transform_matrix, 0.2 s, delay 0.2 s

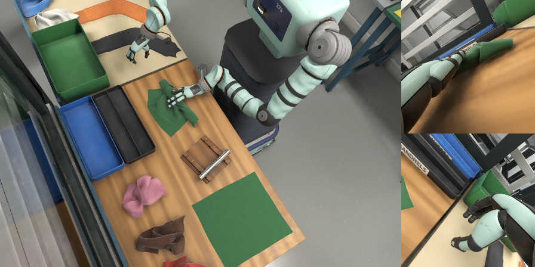R 502 -212 899, 0 0 -100, 100 0 0, 40, tips 12 13 105, 18 65 105, 3 66 106. L 413 -35 769, 48 -21 -85, -87 -25 -43, 24, tips 47 -87 63, 23 -120 82, 3 -127 87. Base. Camera 751 552 1938, -27 -31 -91, -87 49 8
right matrix: -0.002 1.000 -0.003 0.502 1.000 0.002 0.001 -0.212 0.001 -0.003 -1.000 0.899; gripper: 0.040; thumb: 0.012 0.013 0.105; index: 0.018 0.065 0.105; middle: 0.003 0.066 0.106
left matrix: 0.120 -0.870 0.477 0.413 -0.945 -0.248 -0.213 -0.035 0.304 -0.425 -0.852 0.769; gripper: 0.024; thumb: 0.047 -0.087 0.063; index: 0.023 -0.120 0.082; middle: 0.003 -0.127 0.087
base: 0.000 0.000 0.000

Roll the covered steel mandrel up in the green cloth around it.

right matrix: -0.002 1.000 -0.003 0.503 1.000 0.002 0.002 -0.212 0.002 -0.003 -1.000 0.899; index: 0.018 0.066 0.105
left matrix: 0.122 -0.875 0.468 0.432 -0.944 -0.248 -0.218 -0.034 0.307 -0.415 -0.856 0.765; gripper: 0.023; thumb: 0.046 -0.087 0.063; middle: 0.003 -0.124 0.091
